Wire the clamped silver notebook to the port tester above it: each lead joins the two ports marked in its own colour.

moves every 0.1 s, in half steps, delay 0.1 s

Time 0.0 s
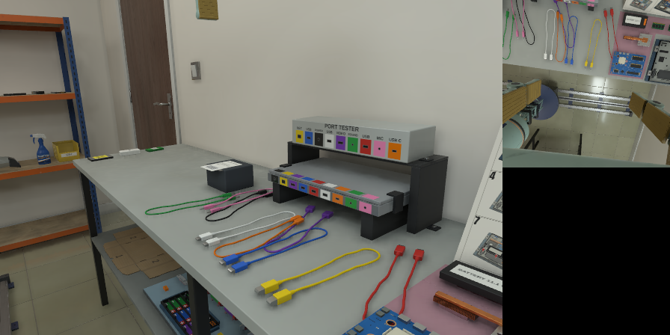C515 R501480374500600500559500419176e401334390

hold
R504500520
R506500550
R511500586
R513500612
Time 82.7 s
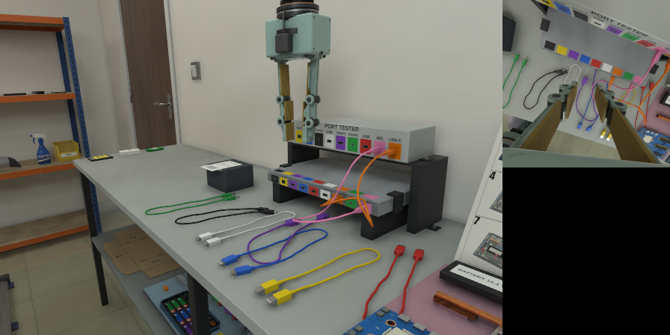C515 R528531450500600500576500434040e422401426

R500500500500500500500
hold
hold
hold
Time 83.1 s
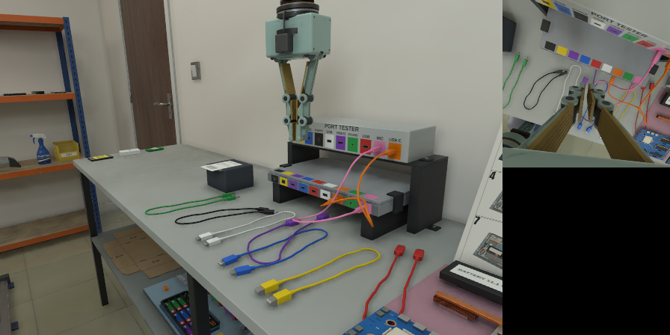C515 R528531450500600500576500434000e422401427

R498502499500502500500
R485516486500524500500
R469536473500548500500
R469566473500542500500
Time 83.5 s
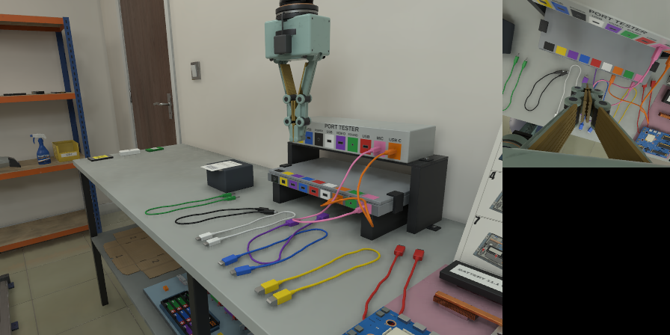C515 R526534448500600500566500425000e421399425

R479590483500524500500
R493608492500512500500
R497608496
R500608500
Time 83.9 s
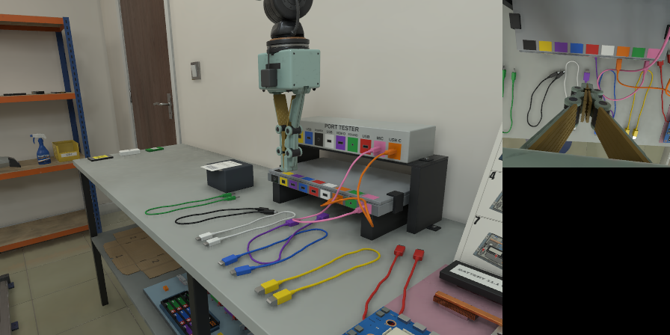C515 R522554445500600500552500415000e427405426

R500602500
R500584500
R500562500501498498528
R498532499
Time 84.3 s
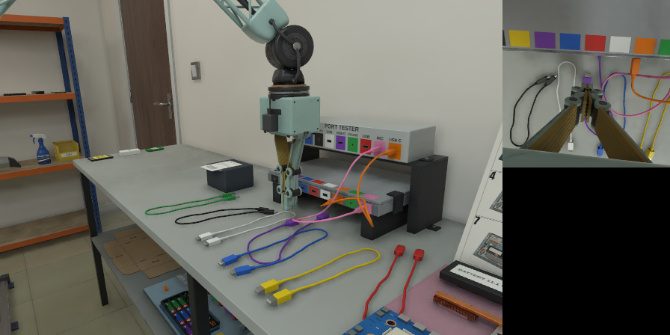C515 R522576445500600500553500415000e436414427

hold
hold
hold
hold
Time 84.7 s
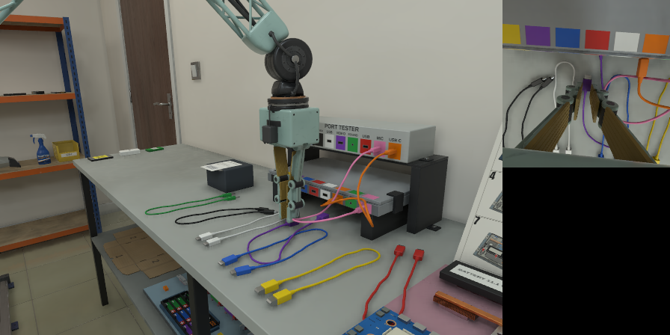C515 R522578445500600500553500415028e436414427

hold
hold
R499508502
R499516502
R500520500
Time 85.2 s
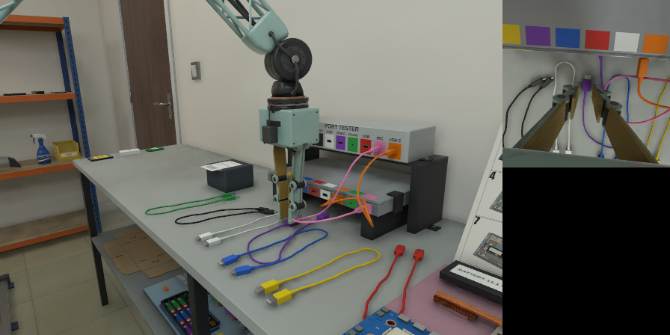C515 R522579445500600500553500415028e436415427

R500516500
R500510500
hold
hold
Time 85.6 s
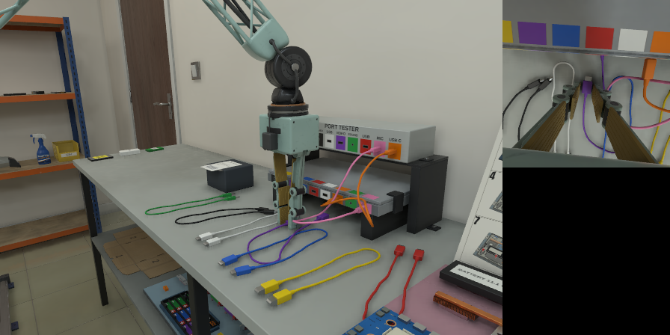C515 R522581445500600500553500415028e437416428

R500502500500500500472
hold
hold
hold
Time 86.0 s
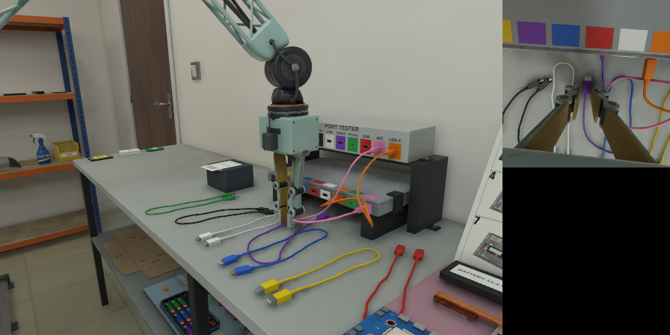C515 R522581445500600500553500415019e438416428

hold
hold
R500474500
R500442500
R500408500
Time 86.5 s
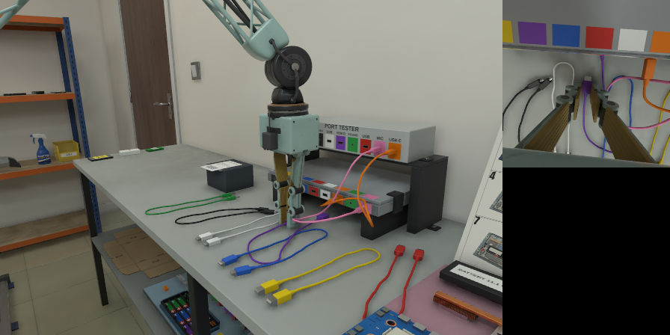C515 R522578445500600500553500415019e435413427

R502394501
R500382500
R499380502
R496384509498498504500
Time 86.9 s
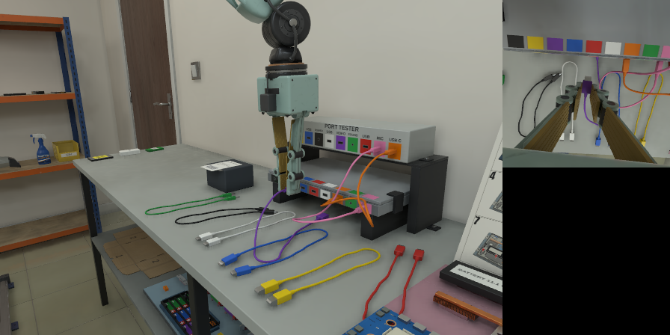C515 R522554445501600500553500415019e424402425

R489406521498496504500
R480480544499494502500
R474558561499492502500
R476602562499492502500
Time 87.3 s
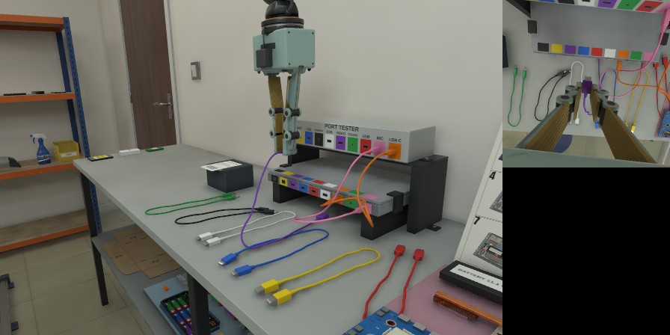C515 R518545454500600500557499418019e420399429

R479598547502494501500
R490576529503496499500
R500558513
R509536509
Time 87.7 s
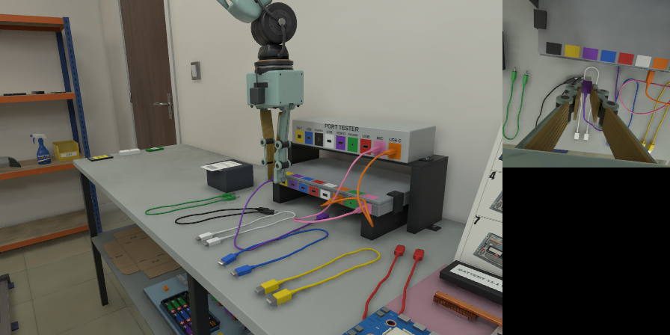C515 R515561461500600499559499419019e426406435

R515522510
R510508507
R504502502
hold
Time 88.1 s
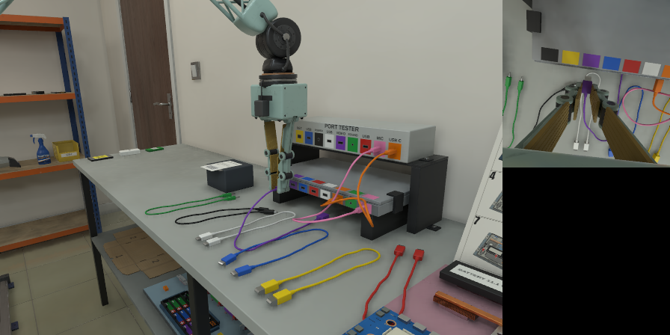C515 R517565462500600500559500419019e428408436

R500500500
R502500501
R506498505
R512498508
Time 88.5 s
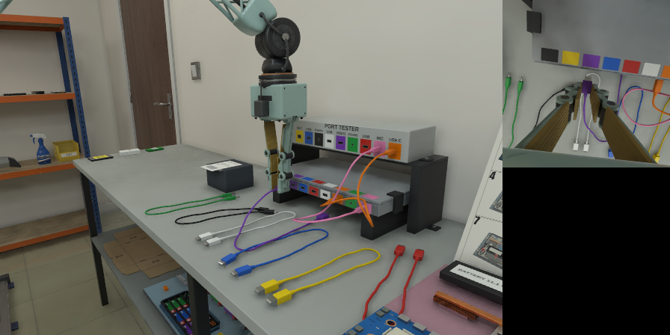C515 R518565462500600500559500419018e428409436

R512500508
R510502507
R508500506
R508498506501500498500
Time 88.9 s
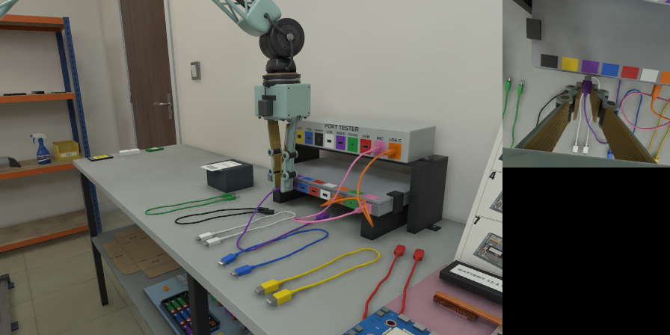C515 R520565464500600500559500419018e430410437

R510498507
R513500509
R516500513
R520500514
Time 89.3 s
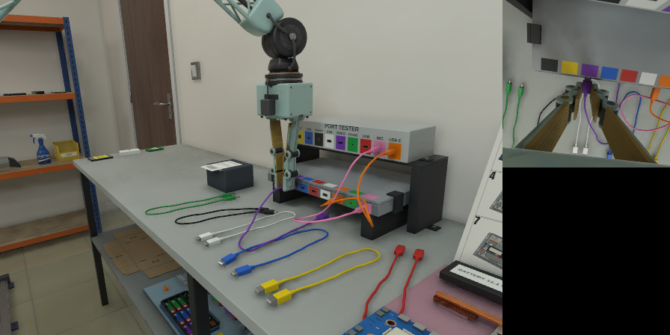C515 R521565465499600499559500419018e431412438

hold
hold
R504500502
R497500496
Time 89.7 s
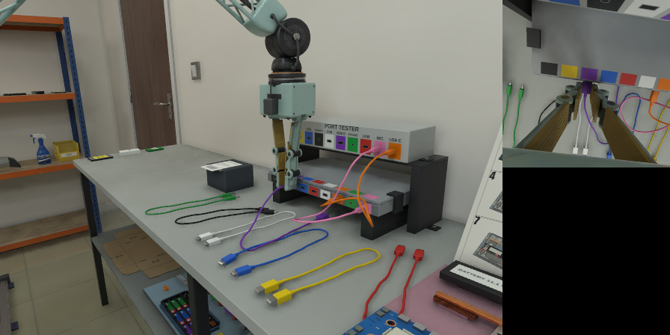C515 R522565466500600500559500419018e431412438

hold
R496500498
hold
hold
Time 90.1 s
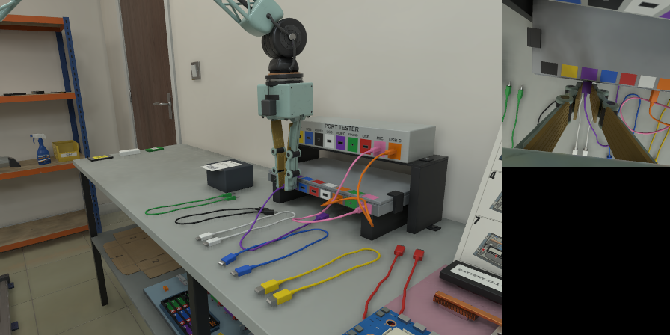C515 R522565466501600500559500419018e430411438

R496500498499498502510
R496500498499500502507
hold
hold
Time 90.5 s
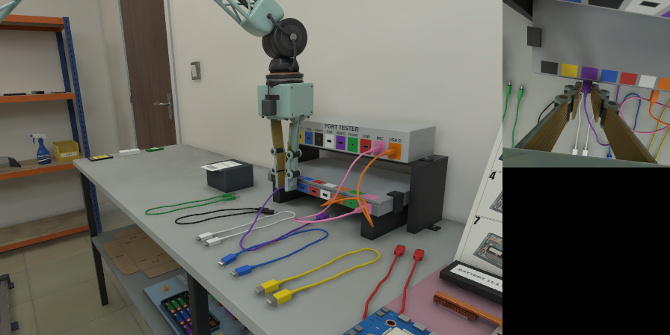C515 R522565466500600500559500419026e430411438

R500488500
R500466500
R506454487
R521460466
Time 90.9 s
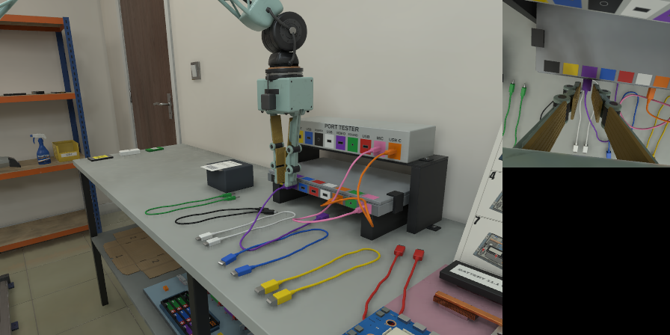C515 R522559465500600500559500419026e428408436

R535480444502498501488
R545496428502494501500
R542522429500494500500
R529556450498494499500
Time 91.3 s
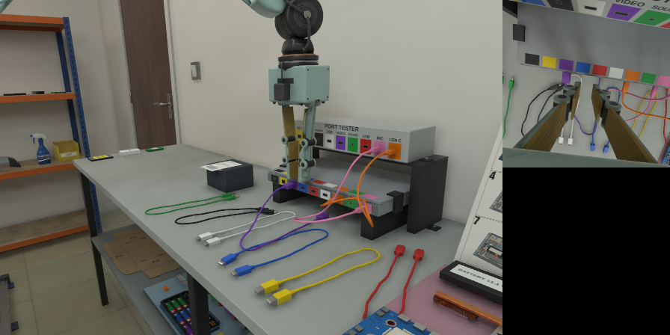C515 R531558451499600501562501421026e433411428

R518578473
R508586488
R503574495
R503556495
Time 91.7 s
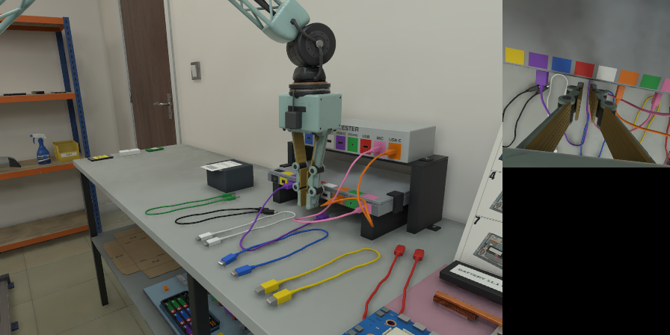C515 R533576447499600500563500422014e441420428

R504538493
R504532496
R501522498
R500510500
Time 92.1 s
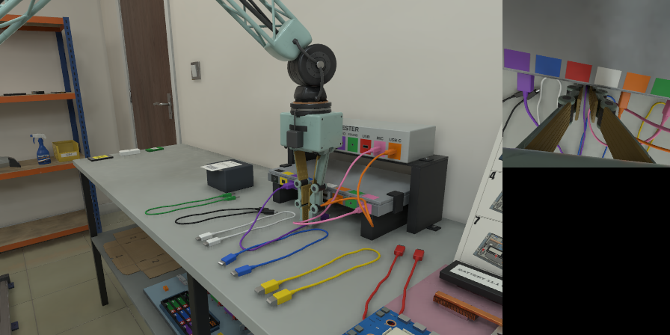C515 R534582446500600500563500422014e444423428

hold
hold
R499502502500500500493
R499502502500500500486
hold
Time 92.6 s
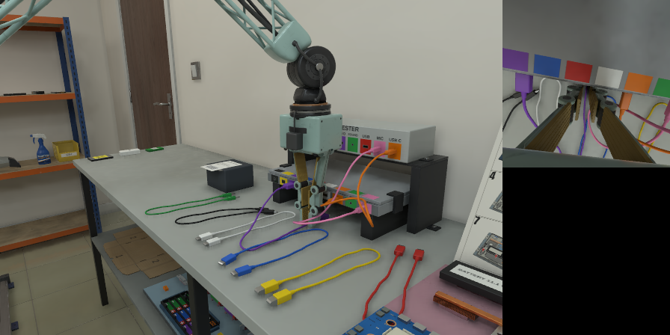C515 R534582446500600500563500422004e444423428

R500502500
hold
hold
hold
R487490494500498500500
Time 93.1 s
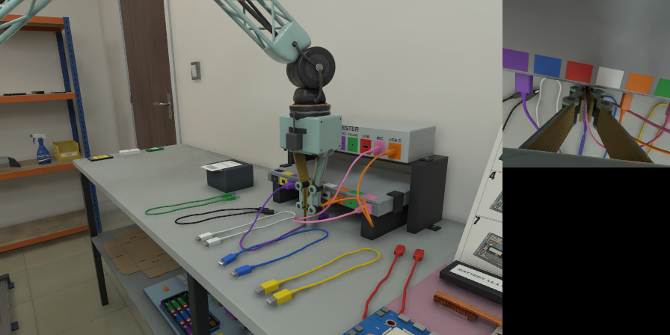C515 R534582446500600500563500422003e444423428

R472482488500496500500
R456484480500494500500
R444496474499494502500
R445504475501496503500
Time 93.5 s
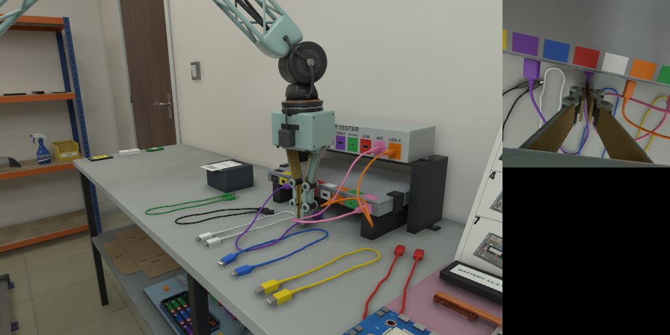C515 R525580442501600500566499425003e438416426

R458506481501496503521
R476506490
hold
hold
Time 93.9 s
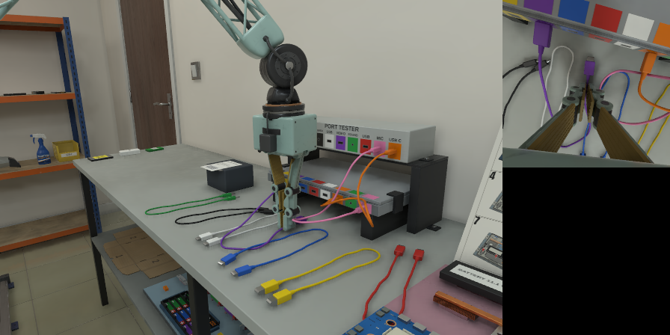C515 R519580439501600501567500426016e436413424

hold
hold
R502498501
R505482503
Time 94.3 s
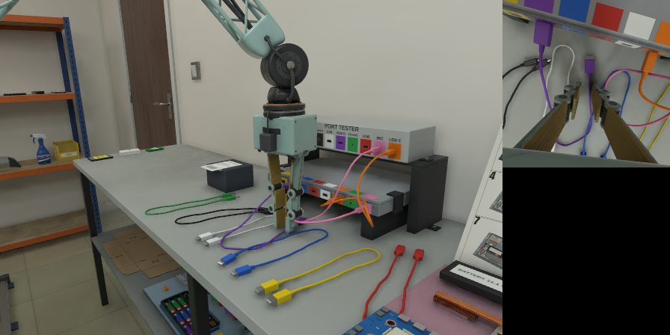C515 R519580439500600500567500426024e436413424

R513468511500500500510
R532476529
R549496545
R537504534
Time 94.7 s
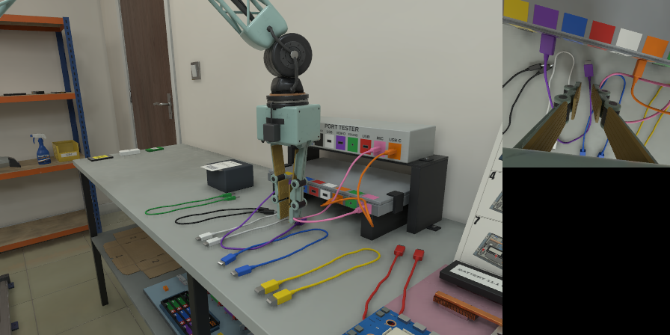C515 R524576444500600500567500426028e437415427

R512500513
hold
hold
hold
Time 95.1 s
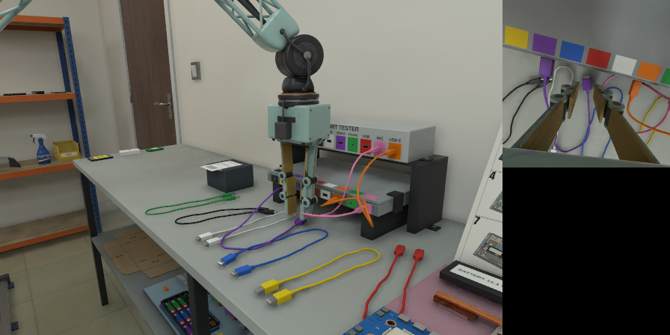C515 R527576447500600500567500426034e438416428

hold
hold
R503500499500474500494
R504502497500452500500
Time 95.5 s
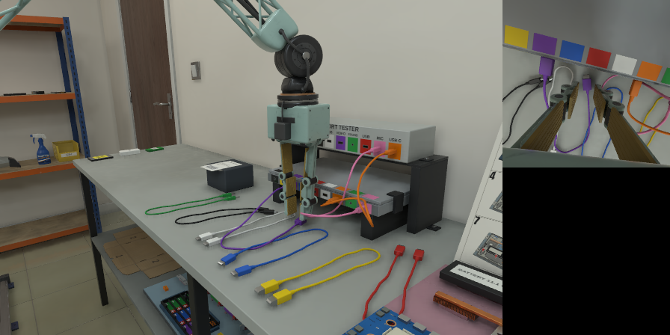C515 R527576446500600500569500428034e438416428

R503512499500466500500
R500520500
R500526500
R500522500
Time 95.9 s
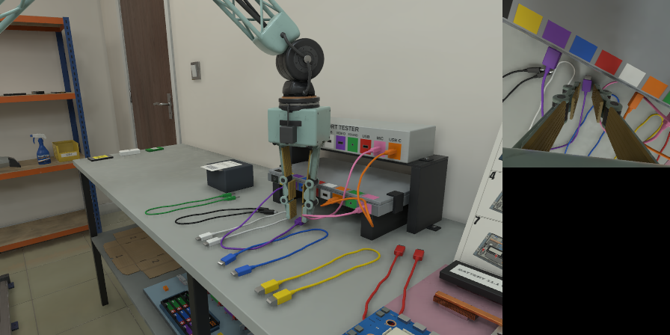C515 R528580446500600500582500443028e440419428

R500514500
R500504500500500500472
hold
hold
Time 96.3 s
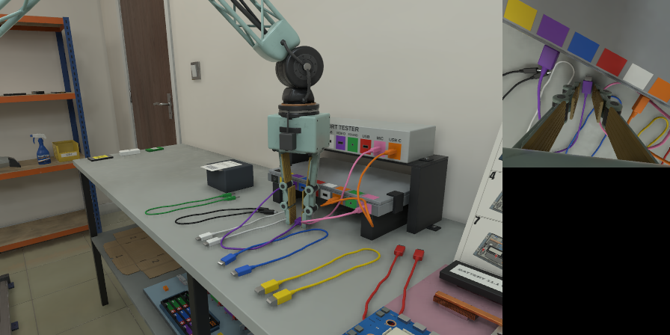C515 R528581446500600500582500443027e441419428

hold
hold
hold
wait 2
R500472500
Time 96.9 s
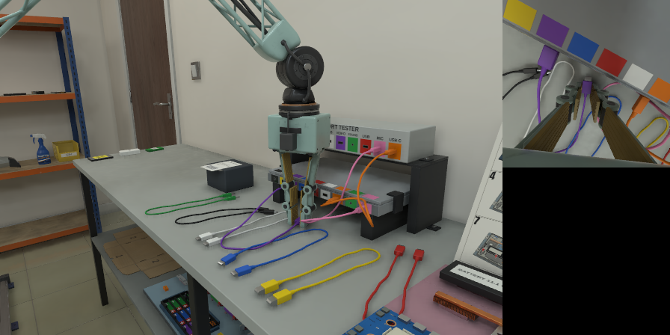C515 R528581446500600500582500443018e441419428

R500438500
R500400500
R500384500
R498370499
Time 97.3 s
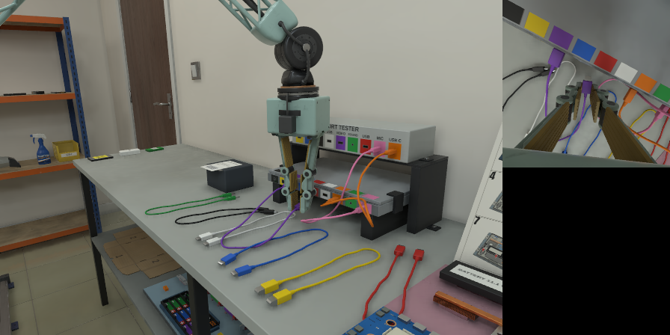C515 R528562446501600500582500443018e432410426

R504370502499502502500
R516376513499514502500
R534388526499530502500
R561432548499538502500
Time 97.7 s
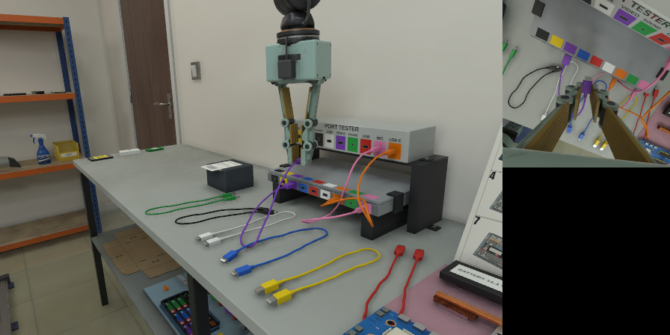C515 R530538448501600500578499437018e425403426

R581480563499538502500
R571522555499528502500
R546536534501514498500
R530532521503506495500
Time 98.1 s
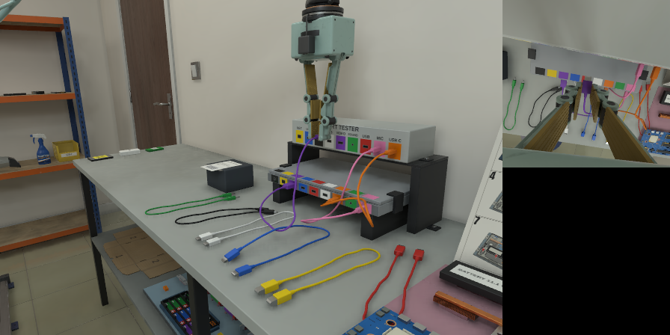C515 R544534459498600498561500421018e437416433

R521524517
R511514510
hold
hold
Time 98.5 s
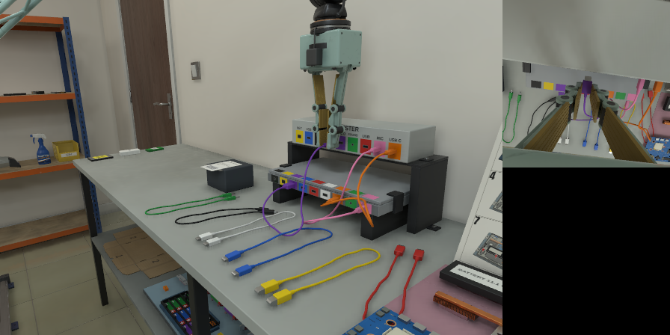C515 R547538462500600500560500420018e438418434

R507498504
R513498509
R515500510
R510502507
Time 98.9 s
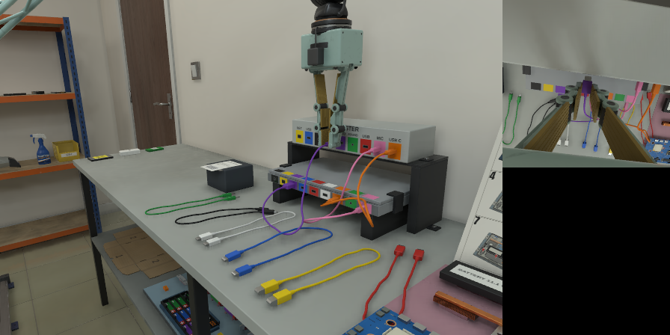C515 R550538463500600500560500420018e440420435

R508500506
R508500506
R510500507
R513500509
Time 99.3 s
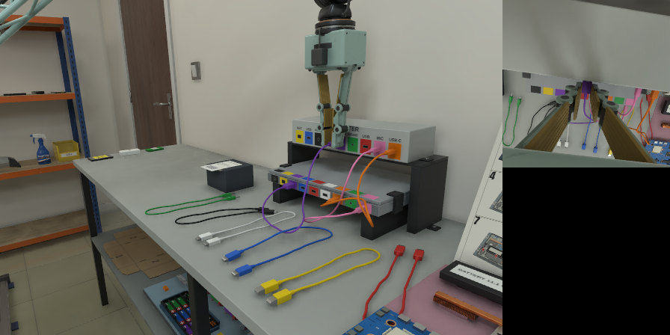C515 R551538464500600499560500420018e442423436

R516500513
R518500513
R515500510502500496500
R510500507
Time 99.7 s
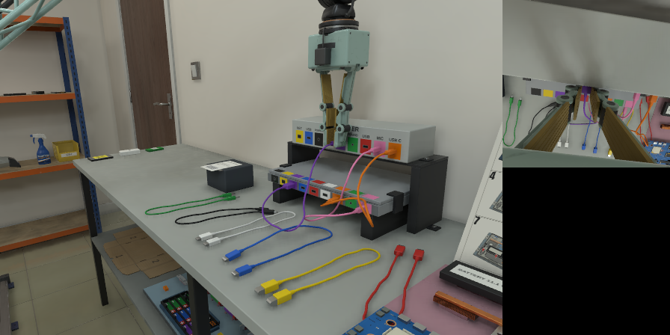C515 R552538465498600499559500420018e443425436

R504500502
R499500497
R496500498
R496498498
